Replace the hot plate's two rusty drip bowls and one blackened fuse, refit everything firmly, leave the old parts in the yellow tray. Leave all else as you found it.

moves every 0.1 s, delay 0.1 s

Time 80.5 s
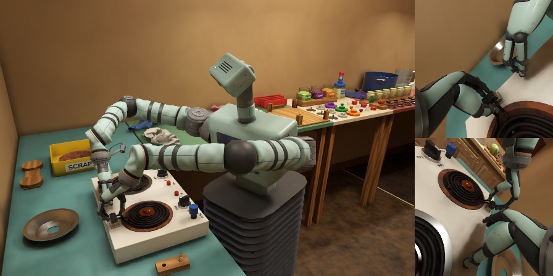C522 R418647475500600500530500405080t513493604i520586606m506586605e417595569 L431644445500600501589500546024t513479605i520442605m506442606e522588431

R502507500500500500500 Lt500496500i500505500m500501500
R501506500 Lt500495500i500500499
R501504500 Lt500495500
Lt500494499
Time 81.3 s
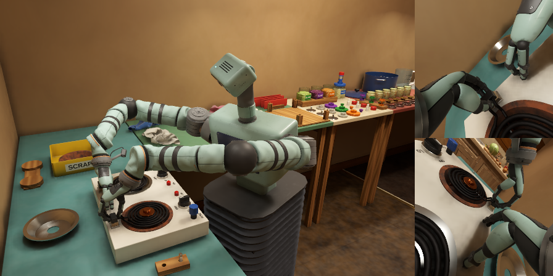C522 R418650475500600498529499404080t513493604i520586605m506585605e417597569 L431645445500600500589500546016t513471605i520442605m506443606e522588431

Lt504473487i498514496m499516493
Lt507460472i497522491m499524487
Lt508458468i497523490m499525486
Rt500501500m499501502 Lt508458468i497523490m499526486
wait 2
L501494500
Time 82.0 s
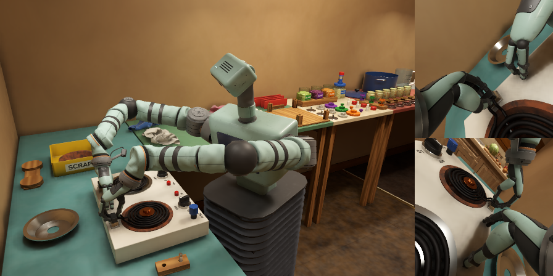C522 R418650475500600498529498404079t513493604i520586605m505585606e417597569 L431645445500600500589500546011t514469604i523445604m506445605e522589431

Rm500503501 L501489501
L501485501
L502483501
Rm499503500 L502491500
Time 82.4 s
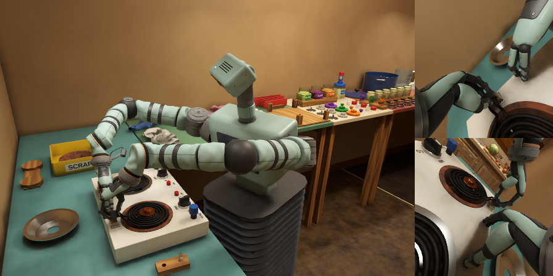C522 R418650475500600498529498404079t513494604i520586605m506585606e417597569 L431641445500600500589500546011t514470604i524446604m506446605e522586431

Rt501501500 L502495499t507456467i493520492m498524487
Rm499502500
Rt501501499
Rt501502500 L501498500501500499500i498522490m499523487
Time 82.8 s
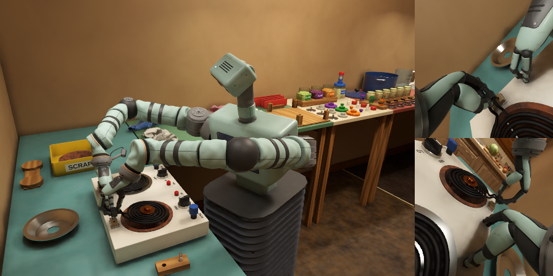C522 R418650475500600498529498404079t513494604i520586605m506585605e417597569 L431640445499600500589500546011t514470604i518445604m504446605e523586431

Rt501503500
hold
R501503500t500503501 L501499500500500499500
hold
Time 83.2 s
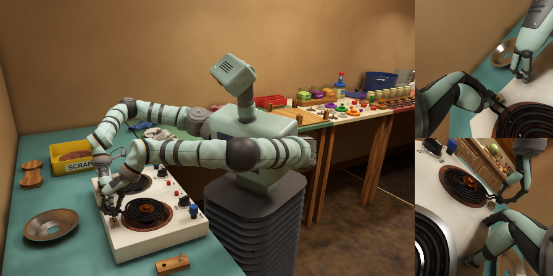C522 R418650475500600498529498404078t514495604i520586605m505586605e417597569 L431640446500600501589500545011t515470604i516446604m505447605e523586431

hold
L501491500t503458470i501521492m499520489
R501502500 L501482499t501462475i502518493m499517491
R501497500t499502500 L501471499t499465479i502516494m499516492
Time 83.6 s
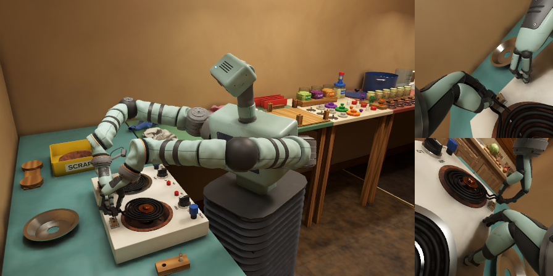C522 R418650475500600498529498404077t514496604i520586605m505586605e417597569 L431639446500600500589500545011t516470604i516446604m505447605e523585431

R501489500t499501500 L502461499t499468482i501514496m501514494
R505475498500501500500t499498500 L503454499t499469483i500511496m503512495
R511465495497502500500i500499500m501499500 L506454497t499470484i500510497m501512495e505481507
R521472489492503499500i500498500m501496500 L517467484500497499500t500471486i500508498
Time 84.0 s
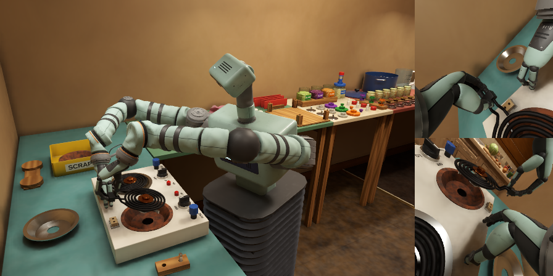C522 R419643474500600498528498404078t513496604i520586606m505588606e417594569 L431621445500600500589500546012t512471604i520447604m505446605e525576433

R529484481487505498500 L527482470501494499500t501472486i500507498
R532493477485507498500t500507501i500499500m500499500e500498496 L532493461501493500500t502472487m500513495
R533498477485507497500t500499500m500499500 L533498459500493499500t502472487i499506499
R533499479485506497500t500498500 L534499460500492499500i499505499
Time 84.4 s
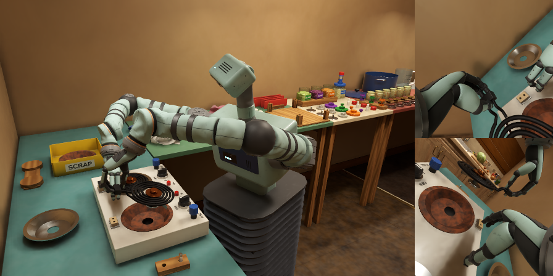C522 R429637467501598482521482404075t513497605i520583606m505584606e418593569 L440615434500600501586500552013t511471604i521447604m505446605e534573427

R533500480485506498500 L534499462500492499500t502472487m499512495
R534500480485506498500t500499500 L533498462500493499500t502473487
R534501479485506497500 L533498461500493499500
R530502480485506497500 L533498461500493499500
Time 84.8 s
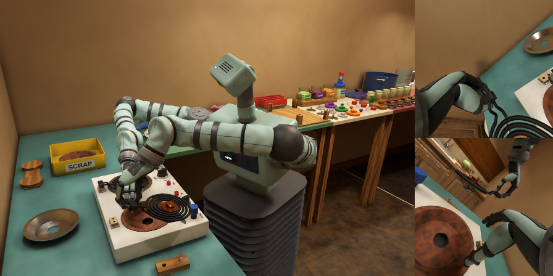C522 R445638455503591458510458410076t512495605i520583606m505584606e416601562 L457615414499600500578500562013t511472604i521447604m505445605e552574417

R525504483487505498500 L533499461501493498500
R515509490492503499500 L531499463501493498500
R506511496496502500500 L528498468500494499500
R502507500 L521497477500495499500t503472487m499512496e514501497
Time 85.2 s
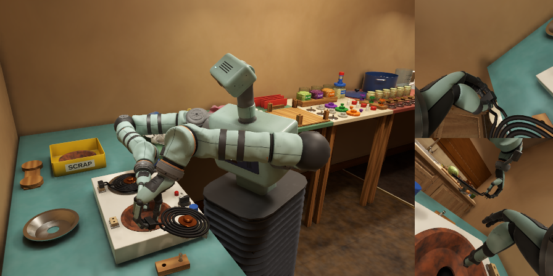C522 R454640449503584445504445416076t512495605i520583606m505584606e416614557 L469615398500600501572499569013t511471604i521447604m505445605e561575413

L514497486500497499500e507500499
L507497494e502502499
L502499499500499499500e499502500
Le497500501
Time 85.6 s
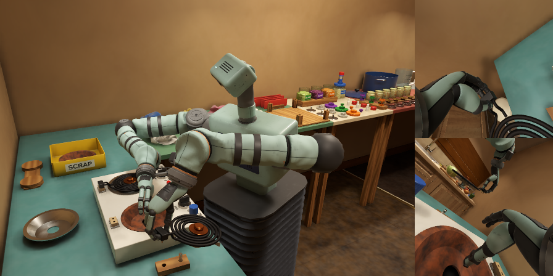C522 R454642448502583444503444417076t512495605i520583606m505584606e416617557 L475615391500600501569499572013t511471604i521446604m505445605e567576412

hold
hold
hold
hold
hold
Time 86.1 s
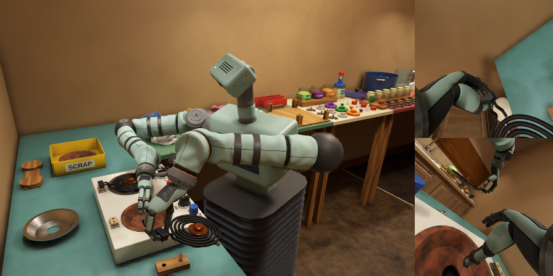C522 R454642448502583444503444417076t512495605i520583606m505584606e416617557 L475615391500600500568500573013t511471604i521446604m505445605e567575412

L500498502t504472487
hold
hold
hold
hold
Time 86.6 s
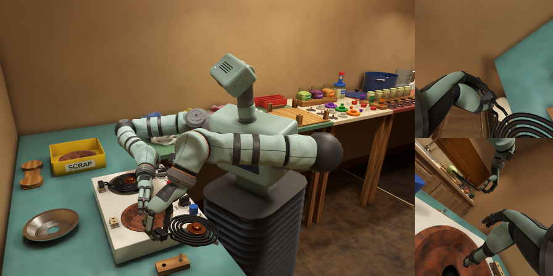C522 R454642448502583444503444417076t512495605i520583606m505584606e416617557 L475615391500600500568499573013t512471605i521446605m505445605e566575412

hold
R500505501
R500512501
R500517500
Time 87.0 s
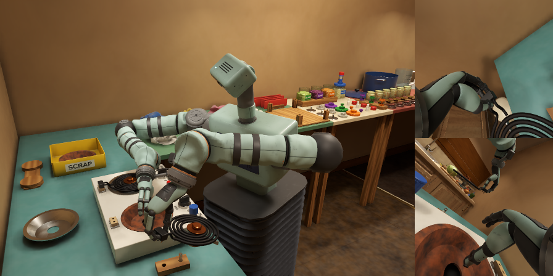C522 R454645448502583444503444417076t512495605i520583606m505584606e416619557 L475615391500600500568499573013t512471605i521446605m505445605e566575412

R500519498
R500518495
R501515493
R501507492
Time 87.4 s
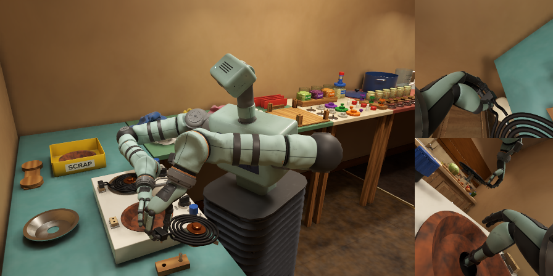C522 R453654446502583444503444417076t512495605i520583606m505584606e417627555 L475615391500600500568499573013t512471605i521446605m505445605e566575412

R502498491
R502494490
R502495491i500498500m500498500
R501499494i500496500m500496500
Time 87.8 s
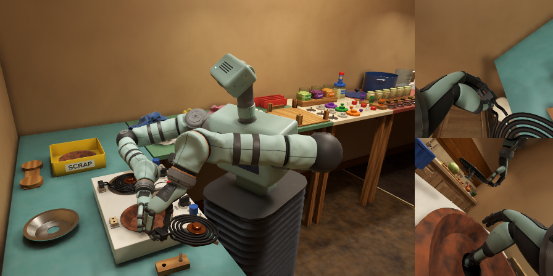C522 R454653442502583444503444417077t512494605i520583606m505584606e418627552 L475615391500600500568499573013t512471605i521446605m505445605e566575412

R501503497
Ri500497500m500496500
Ri500497500m500496500
Ri500497500m500496500
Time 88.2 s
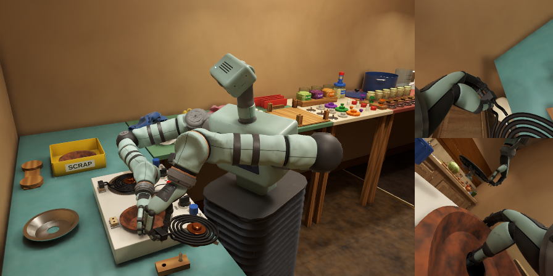C522 R454654441502583444503444417070t512494605i520577606m505577606e418627550 L475615391500600500568499573013t512471605i521446605m505445605e566575412

Ri500497500m500496500
Ri500497500m500495500
Ri500497500m500495500
R501497500i500502500m500495500
R501496500m500495500
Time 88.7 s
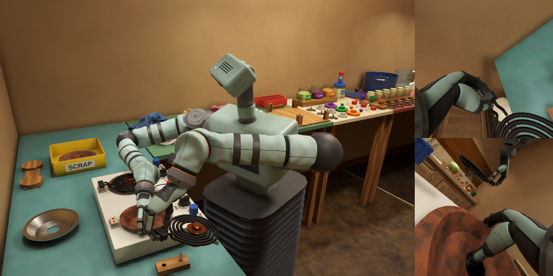C522 R454654440502583444503444417067t512494604i520575606m505572606e418627550 L475615391500600500568499573013t512471605i521446605m505445605e566575412

Ri500501499m500499499
Rt500508502i500496500m500497499
Rt500516502i500492500m500494498 L501497502
Rt501521502i500491500m500491498
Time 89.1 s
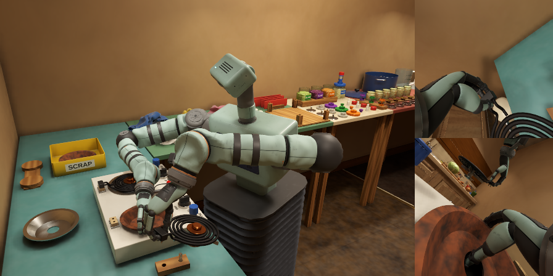C522 R454653440502583444503444417062t512497605i520575605m505570605e418627550 L475615391500600500568499573013t512471605i521446605m505445605e566575412

Ri499491500 Lt504472486m499511496
Rt501516500i499490500m500491499
Ri499489500
hold
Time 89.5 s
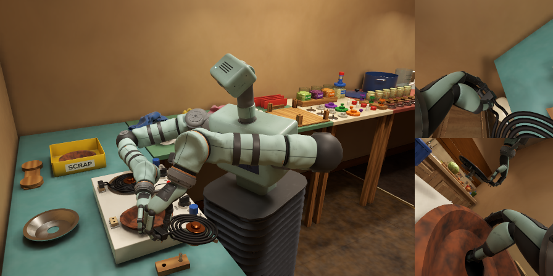C522 R454653440502583444503444417056t513502606i520574605m505567605e418627550 L475615391500600500568499573013t513471605i521445605m504445605e566575412

Li499508498m500510497
hold
hold
R501491499
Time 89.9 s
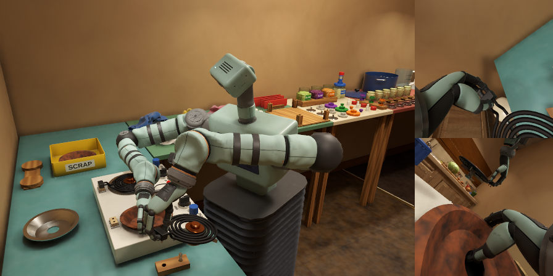C522 R454653440502583444503444417055t513501605i520573605m505566605e418627550 L475615391500600500568499573013t513471605i521445605m504445605e566575412

R501482496 L500498502
R501473497 L496498506
R499466500t500515501i499491500m500496500e497471496 L491497511
R494462509500503500500 L482497519
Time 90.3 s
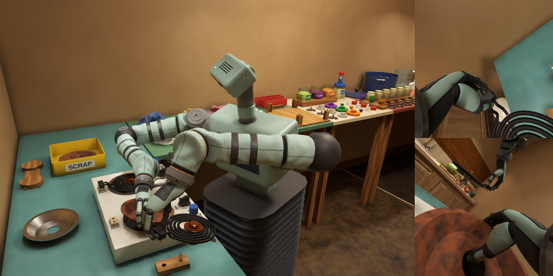C522 R454643439502583444503444417055t513501605i520573605m505565605e417619548 L473615393500600500568499573013t513471605i521445605m504445605e564575413

R487464519500505500500 L475497527
R478478530500509499500 L472498530
R471492538500512499500 L472498529
R468498541501513500500 L479497522t502472486
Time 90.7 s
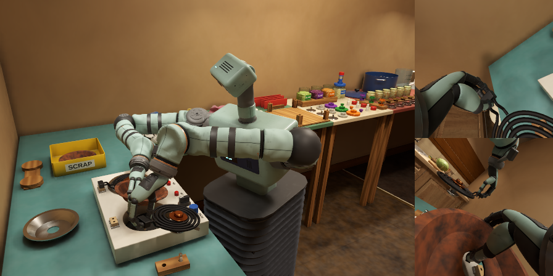C522 R446633448496583444493444417055t512501605i520573605m505565605e416611556 L462615403501600500568499573013t513471605i521445605m504445605e555573416

R468499541501513500500e504487543 L487497514
R469498541501514500500 L496498506
R470499541501515500500 L501498502
R469499540501515500500
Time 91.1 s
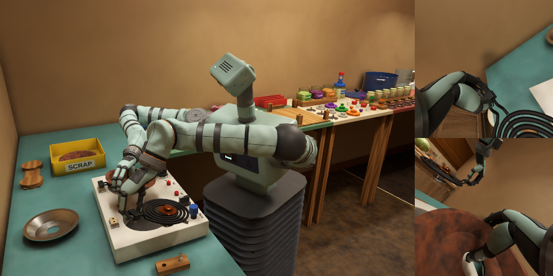C522 R429633469484583447474445421055t512501605i520573605m505565605e418604581 L457615408501600500568499573013t512471604i521445605m504445605e548573419

R468499540501515499500
R468499541501515499500
R468499542501515500500
R469499541501515500500
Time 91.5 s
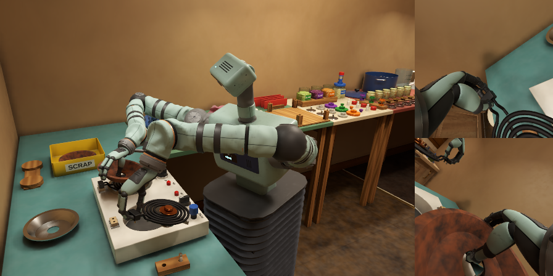C522 R414633487474584453456446428055t512501605i520573605m505565605e427595597 L457615408500600500568499573013t513471604i521445605m504445605e548573419

R469498540501515500500
R468498540501516500500
R468499541501516500500
R469499541501516500500 Lt501472486m500509498
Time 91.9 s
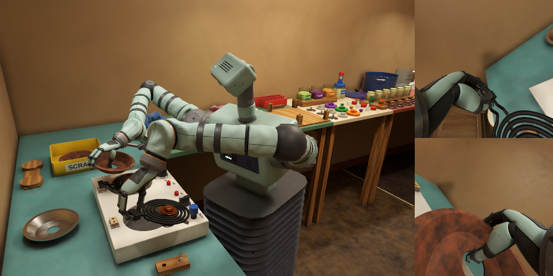C522 R399633505464585461440447440055t512501605i520573605m505565605e437583606 L457615408500600500568499573013t513471604i521445605m504445605e548573419

R469498541501516500500e516488510
R469498540501515500500
R469498540501515499500 Lm501511497
R468498540501516499500
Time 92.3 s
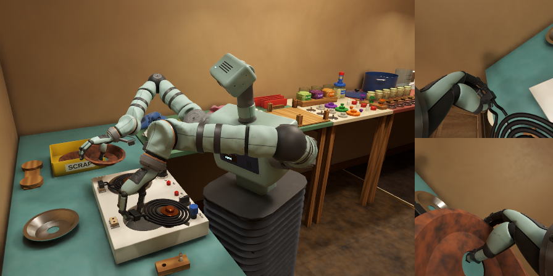C522 R386634521457585469429448453055t512501605i520573605m505565605e443579610 L457615408500600500568499573013t511470604i521445605m504444606e548573419

R468498540501516500500
R469498540501516500500t502514501m500496499 Lm499512496
R469498541501515500500
R469498540501515500500
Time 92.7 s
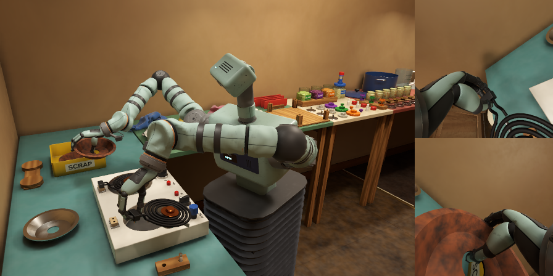C522 R369633542452586482419449473055t513501605i520573605m505565605e447575612 L457615408500600500568499573013t511470604i521445605m504444606e548573419

R468499540501515500500
R468499540501515500500
R469498539501514500500
R469498539501514500500
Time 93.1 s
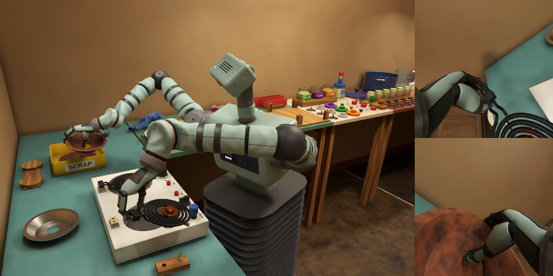C522 R356634558450586492415449489055t513501605i520573605m505565605e447575611 L457615408500600500568499573013t511470604i521445605m504445606e548573419

R468498539501514499500
R470498538501513499500
R473498534500512500500t500514501m501497500
R480498525500509501500
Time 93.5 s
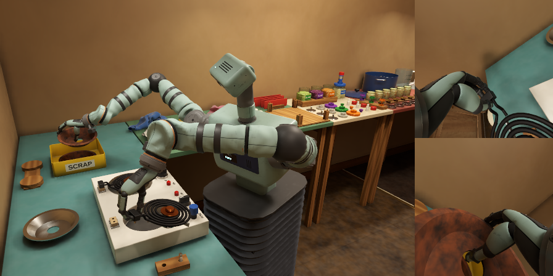C522 R340633577450587504414450508055t513501605i520573605m505565605e442579609 L457615408500600500568499573013t511470604i521445605m504445606e548573419

R488499516501505500500
R495498508501503500500
hold
hold
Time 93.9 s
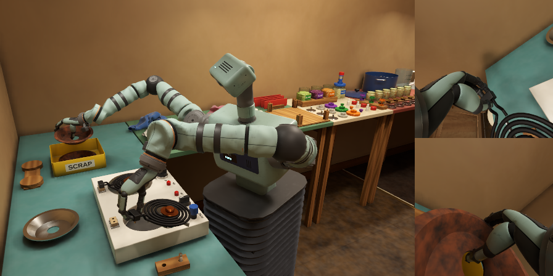C522 R336633581451587507414450512056t512501605i520573605m506565605e440581609 L457615408500600500568499573013t511470604i521445605m504445606e548573419

hold
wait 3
L503497500
L503497499
R503497500 Lt504473486
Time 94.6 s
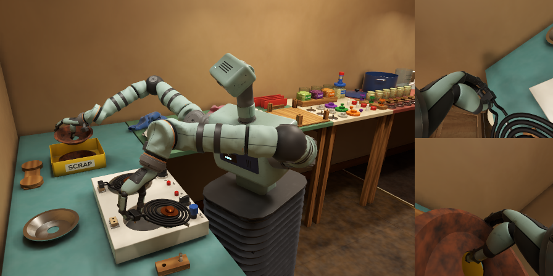C522 R337634581451587507414450512056t512501605i520573605m506565605e440581609 L457615408500600500568499573013t511470604i521445605m504445606e548573419

hold
hold
hold
hold
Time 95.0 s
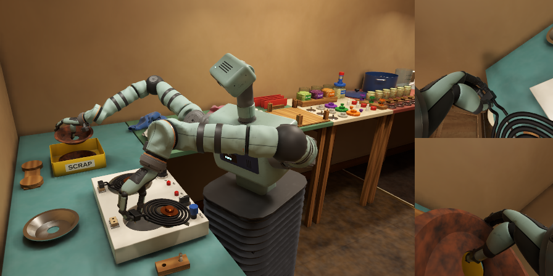C522 R337633581451587507414450512056t512501605i520573605m506565605e441580609 L457615408500600500568499573013t512470604i521445605m504445606e548573419

R502503499499500498500
R502510498499500495500
R502520498499500492500
R503527497498500490500
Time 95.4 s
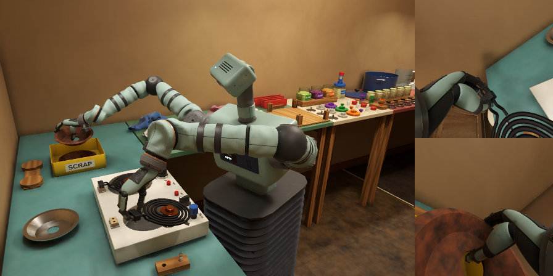C522 R337636581454588507412453512056t512501605i520573605m506565605e440581608 L457615408500600500568499573013t512470604i521445605m504445606e548573419

R503528497499500491500
R502527498499500494500
R502526499499500497500
R502524501500500499500
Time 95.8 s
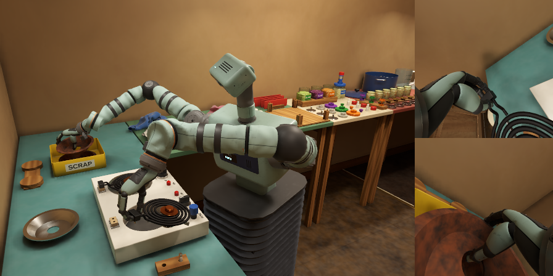C522 R337651579466594505407465513056t512501605i520573605m506565605e435588606 L457615408500600500568499573013t512470604i521445605m504445606e548573419

R502519501
R502513500t501510501i499493500m500498500
R502505500t500503500i500498500m500499500
Rt500499500i500501500m500501500
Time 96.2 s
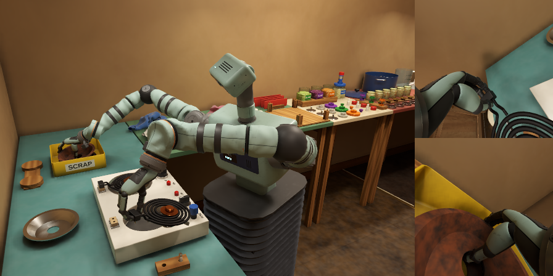C522 R338659580466594505407466513056t513500605i520573605m506566605e433591606 L457615408500600500568499573013t512470604i521445605m504445606e548573419

R503497500t500499500i500501500m500501500
Rt500499500i500502500m500502500
R502497500t500499500i500502500m500503500
R502496500t500495499i500507500m500507500
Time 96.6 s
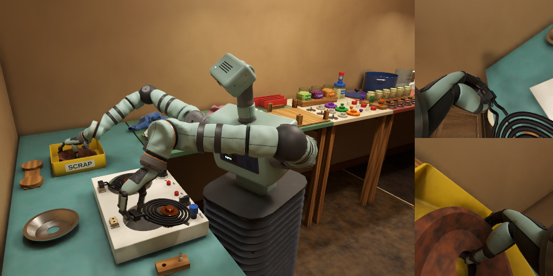C522 R338659580466594505407466513061t512498605i520575605m506568605e433591606 L457615408500600500568499573013t512470604i521445605m504445606e548573419

Rt500494499i500512500m500519500
R503496500t500494499i500511500m499525499
Ri500507499m499517499
R502497500t500498499m500505499
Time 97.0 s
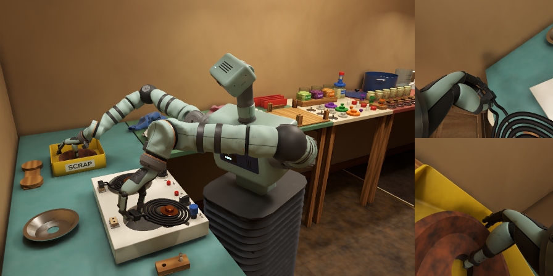C522 R338659579466594505407466513081t512491604i521588605m505590605e433590606 L457615408500600500568499573013t512470604i521445605m504445606e548573419

Rm500498500
hold
hold
R503490500
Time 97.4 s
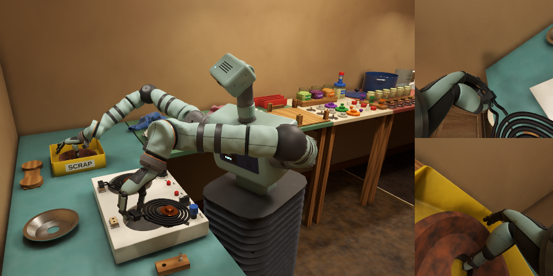C522 R338658579466594505407466513081t512490603i521589604m505590605e433590606 L457615408500600500568499573013t512470604i521445605m504445606e548573419

R505482500
R507473500
R507466499
R506459496500499500500
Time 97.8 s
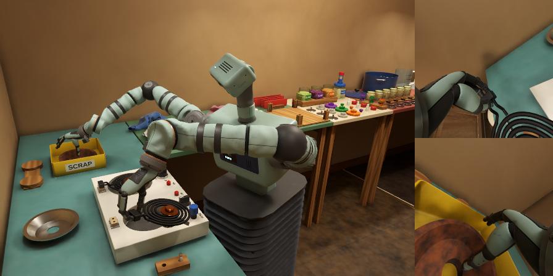C522 R340648579466594505407466513081t512490603i521589604m505590605e437584607 L457615408500600500568499573013t512470604i521445605m504445606e548573419

R505457489500497499500t500508501i499497501m500497500
R508470474501493498500t500509501i499495501m500495500
R512487459501488498500t500507501i500494501m500495500
R513496451501486498500i500495500m500494500
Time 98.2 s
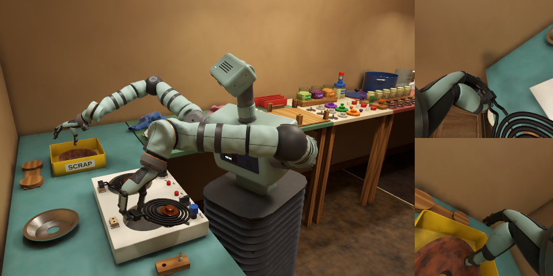C522 R343636568468595503405468503074t512498604i520584605m505585605e439581608 L457615408500600500568499573013t512470604i521445605m504445606e548573419

R513498450502486497500i500496500m500495500
R513498451501486497500t500504500i500499500m500499500
R513498451501486497500t500501500i500498500m500498500
R514497451501485497500i500499500
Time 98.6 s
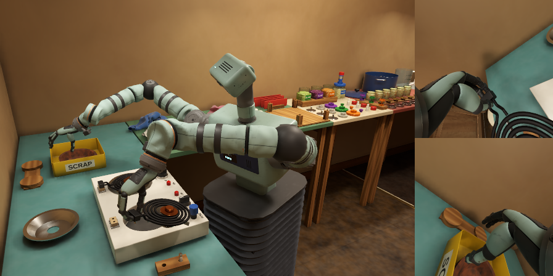C522 R348636546472596499406472482068t512501604i520581605m505582605e434587605 L457615408500600500568499573013t512470604i521445605m504445606e548573419

R514498451501485497500
R513498452501485497500t500499500e482517481
R513498451501485497500e482517478
R513497451501485498500
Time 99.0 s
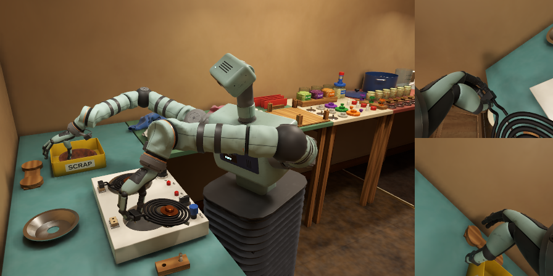C522 R354636523478597495411478460068t512499604i520580605m505580605e427594597 L457615408500600500568499573013t512470604i521445605m504445606e548573419

R513498451501485497500
R513498451501486497500
R514498451501486498500
R514497451501485498500
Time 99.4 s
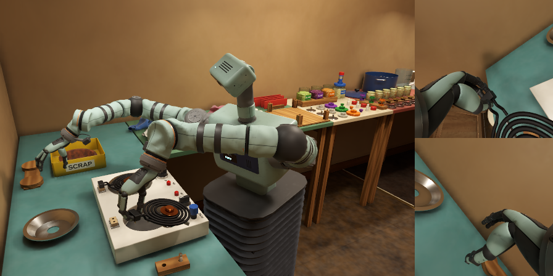C522 R359636504483598494420482443068t512499604i520580605m505580605e421600588 L457615408500600500568499573013t512470604i521445605m504445606e548573419

R513497451501485497500
R513498451502486497500
R514498451502486497500
R514498451501486497500
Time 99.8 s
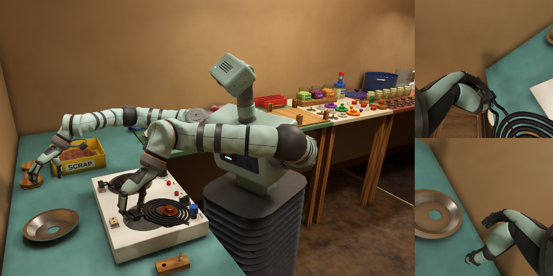C522 R365636479490599494436489424068t512499604i520580605m505580605e416607566 L457615408500600500568499573013t512470604i521445605m504445606e548573419

R513498451500486498500
R513498451501486498500
R513499452501487498500
R512509460501489499500
